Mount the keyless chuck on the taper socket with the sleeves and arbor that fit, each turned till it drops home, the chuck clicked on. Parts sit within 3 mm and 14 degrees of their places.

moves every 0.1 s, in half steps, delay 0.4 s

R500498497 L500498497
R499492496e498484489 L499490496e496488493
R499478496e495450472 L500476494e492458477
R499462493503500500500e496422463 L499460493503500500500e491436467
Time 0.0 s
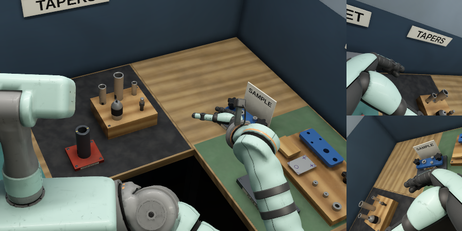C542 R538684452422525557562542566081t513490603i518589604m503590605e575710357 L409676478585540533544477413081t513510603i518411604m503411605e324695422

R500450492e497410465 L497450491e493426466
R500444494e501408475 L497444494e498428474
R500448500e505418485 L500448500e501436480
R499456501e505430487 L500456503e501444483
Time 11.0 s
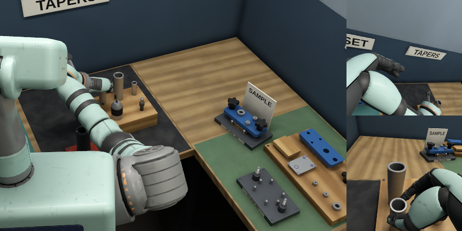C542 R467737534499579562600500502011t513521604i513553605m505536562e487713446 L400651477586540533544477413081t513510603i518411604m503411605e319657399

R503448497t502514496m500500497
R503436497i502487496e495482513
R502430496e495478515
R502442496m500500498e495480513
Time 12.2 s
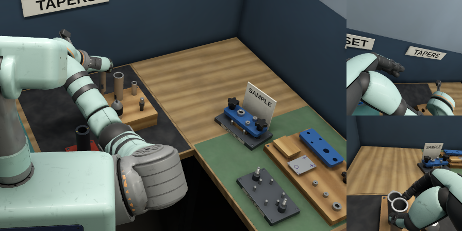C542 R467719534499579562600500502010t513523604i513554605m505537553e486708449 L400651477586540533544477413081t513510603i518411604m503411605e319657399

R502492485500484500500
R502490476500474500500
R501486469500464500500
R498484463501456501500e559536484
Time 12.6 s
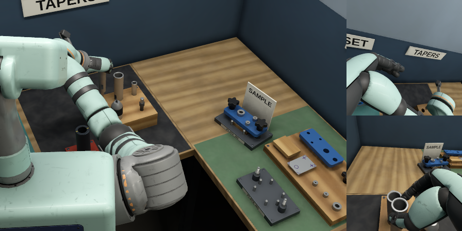C542 R467718533497579562600500505010t513523604i513554605m505538553e487710449 L400651477586540533544477413081t513510603i518411604m503411605e319657399

R500482459501450501500e568532485
R500482456500446500500e568526485
R499482458499446499500e568520488
R499482458500446500500e568512491
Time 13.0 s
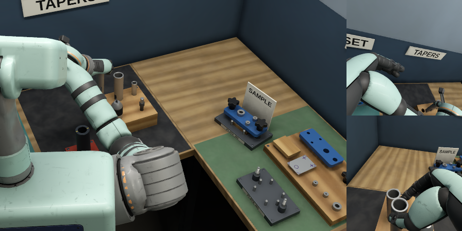C542 R466716527481578559595500530010t513523604i513554605m505538553e496718445 L400651477586540533544477413081t513510603i518411604m503411605e319657399

R499482458499446501500e568506491
R499482458499444501500e568500491
R499482458499444501500e565494491
R496480457499446501500e560490494
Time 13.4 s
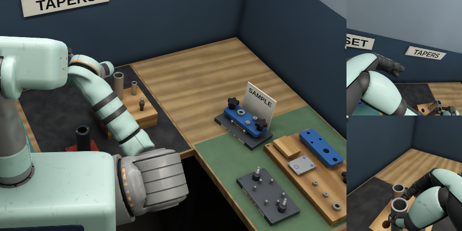C542 R464713517459578547575499566010t513523604i513554605m505538553e511723442 L400651477586540533544477413081t513510603i518411604m503411605e319657399

R497480459500446500500
R497482459500444500500
R496484460499444501500
R496486460499444501500
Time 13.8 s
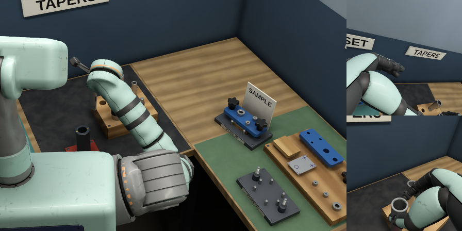C542 R462710507444578526542500591010t513523604i513554605m505538553e525722440 L400651477586540533544477413081t513510603i518411604m503411605e319657399

R494488462499446501500
R496492463499448501500
R496496466499452501500
R497498473499462501500e504498499
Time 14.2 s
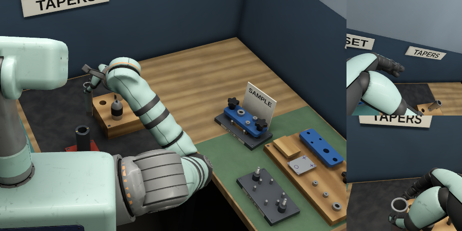C542 R461707497438579501501499600010t513523604i513554605m505538553e535719438 L400651477586540533544477413081t513510603i518411604m503411605e319657399

R496502479499472501500
R498504486499480501500
R500504492500488500500
R502504496
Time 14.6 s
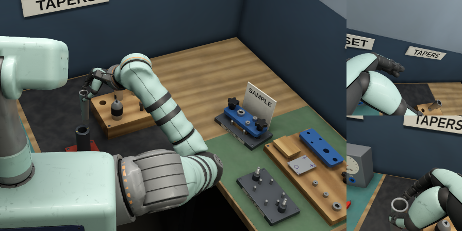C542 R460707489442579480467500594010t513523604i513554605m505538553e539718438 L400651477586540533544477413081t513510603i518411604m503411605e319657399

R502502496
R501500499499500501500
R501498499
hold
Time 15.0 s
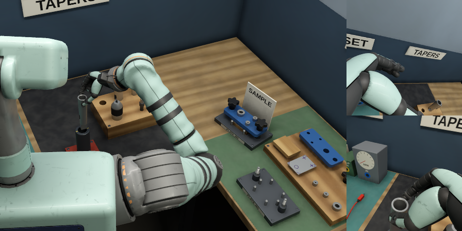C542 R459709487444579474457500590010t513523604i513554605m505538553e539718437 L400651477586540533544477413081t513510603i518411604m503411605e319657399

hold
hold
hold
R500494497
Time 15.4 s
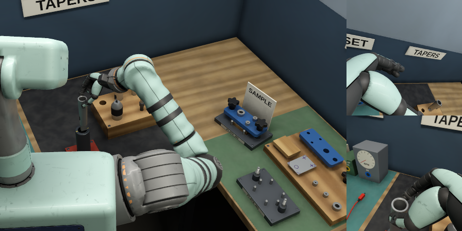C542 R459710487444578473457500590010t513523604i513554605m505538553e539718437 L400651477586540533544477413081t513510603i518411604m503411605e319657399

hold
hold
hold
R500498500
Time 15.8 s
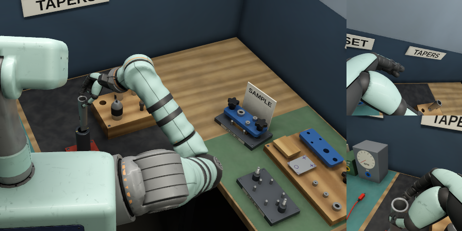C542 R459709487444578473457500590010t513523604i513554605m505538553e539718437 L400651477586540533544477413081t513510603i518411604m503411605e319657399

hold
R497498500
R497498500
R499498501
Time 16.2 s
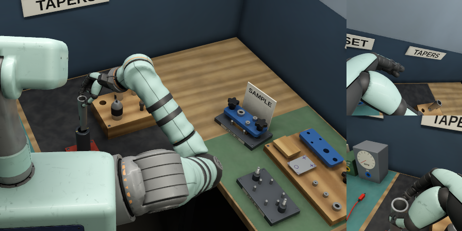C542 R459709487444578473457500590010t513523604i513554605m505538553e539718437 L400651477586540533544477413081t513510603i518411604m503411605e319657399

hold
R499496499
R500496497
hold
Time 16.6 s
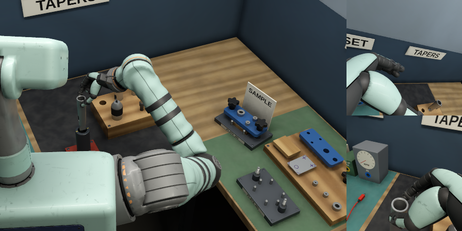C542 R458710488444578473457500590010t513523604i513554605m505538553e538718437 L400651477586540533544477413081t513510603i518411604m503411605e319657399

hold
R501498499
R503498500
Rt501513497i503486496
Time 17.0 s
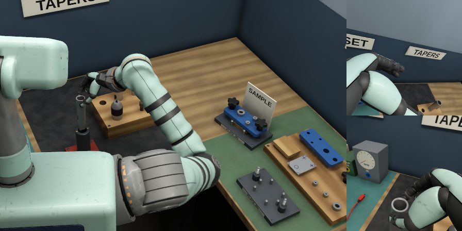C542 R458710488444578473457500590010t513523604i513554605m505538553e538718438 L400651477586540533544477413081t513510603i518411604m503411605e319657399

R504498499
hold
R501500499
R501502499
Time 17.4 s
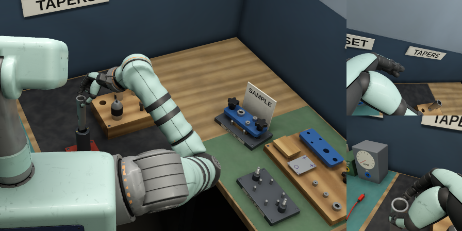C542 R458710488444578473457500590010t513523604i513554605m505538553e538718437 L400651477586540533544477413081t513510603i518411604m503411605e319657399

R501504499
R501504499
R502504496
R502502496
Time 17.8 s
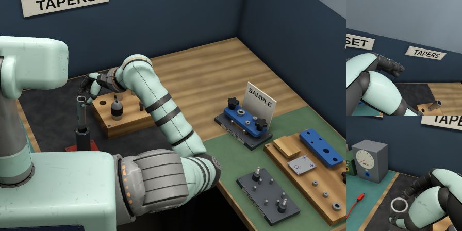C542 R458711488444578473457500590010t512523604i514553606m505538553e538719437 L400651477586540533544477413081t513510603i518411604m503411605e319657399

Rt503514496
hold
hold
R501500499
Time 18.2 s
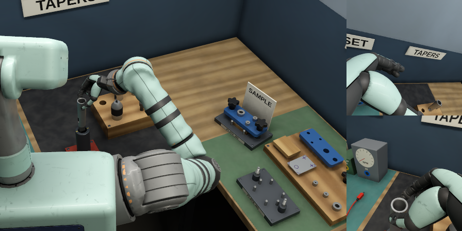C542 R458712488444578473457500590010t512523604i514553606m505538553e538720436 L400651477586540533544477413081t513510603i518411604m503411605e319657399

R500506497
R499516496
R499524496
R499528496e489522483
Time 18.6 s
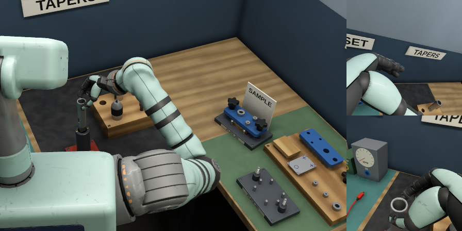C542 R458713488444578473457500590010t513523604i514553606m505538553e538720436 L400651477586540533544477413081t513510603i518411604m503411605e319657399

R500528494e488522484
R499520496
R500512497t503514496i500486495
hold
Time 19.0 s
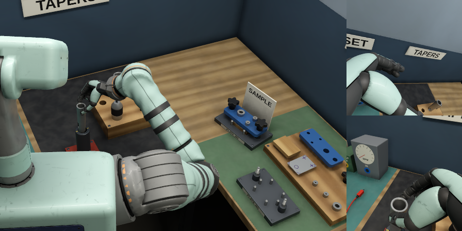C542 R458718488444578473457500590010t513523604i514553606m505538553e536723433 L400651477586540533544477413081t513510603i518411604m503411605e319657399

hold
hold
Rt501507498i501493498
Rt499500500i500500501
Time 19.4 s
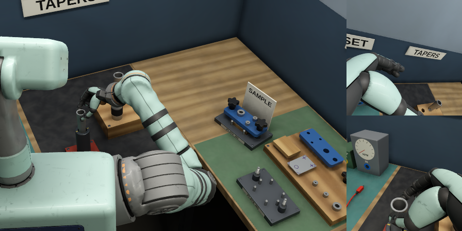C542 R457722488444578473457500590010t513523604i513553605m505538553e536726431 L400651477586540533544477413081t513510603i518411604m503411605e319657399

R501494499t500499500i500501500
R500494497t500499500i500501500
R497494494t500498500i500502499
R492492491t500497500i500503500
R485492484t500492500i500509500m500500502
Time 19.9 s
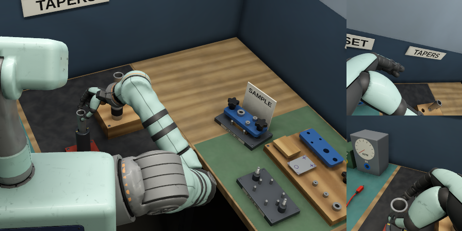C542 R457722488444578473457500590012t513522604i512555606m505538553e536726431 L400651477586540533544477413081t513510603i518411604m503411605e319657399

R482494478t500489500i500512500m500500505
R489500477t500492500m500500506
R498506480m500500505
R502514487m500500504
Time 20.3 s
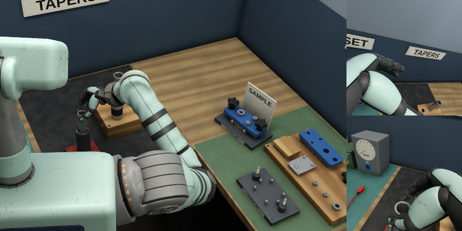C542 R456721486444578473457500590015t513520604i513557606m505538553e535726431 L400651477586540533544477413081t513510603i518411604m503411605e319657399

R503524494m500499504
R503532497m500500502
R503544497499500499500m500499501
R501546499m500499501e487522474
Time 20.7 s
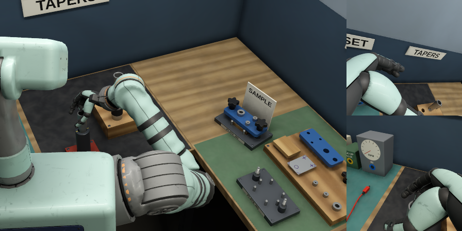C542 R454722482444578473457500590029t513511604i513568606m505537559e535727429 L400651477586540533544477413081t513510603i518411604m503411605e319657399

R501546499m501499501
R501542499
R504538499
R504530499
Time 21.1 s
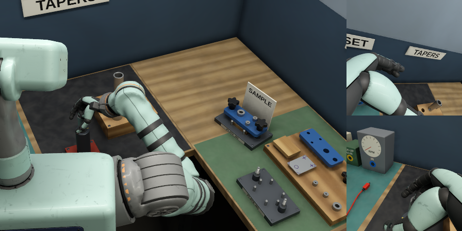C542 R454728482444579475457499590030t513511604i513568606m505537562e534730425 L400651476586540533544477413081t513510603i518411604m503411605e319657400

R503522500
hold
Rm501501501
hold
